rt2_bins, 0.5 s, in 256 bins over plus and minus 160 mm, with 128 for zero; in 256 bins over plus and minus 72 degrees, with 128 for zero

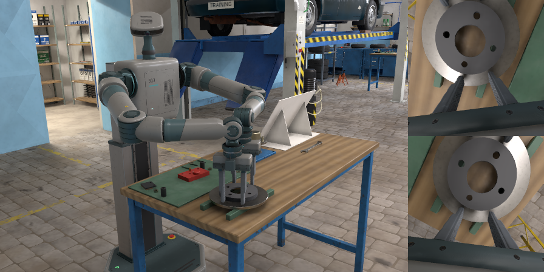R 728 -224 42, 0 0 -100, 91 41 0, 60. L 658 -68 42, 0 0 -100, -91 -41 0, 60. Base. Camera 1501 -1213 621, -65 71 -27, 74 67 -3

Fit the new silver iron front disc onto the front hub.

0 122 140 126 128 128 128 135 133 116 127 128 128 128 135 128 128 128
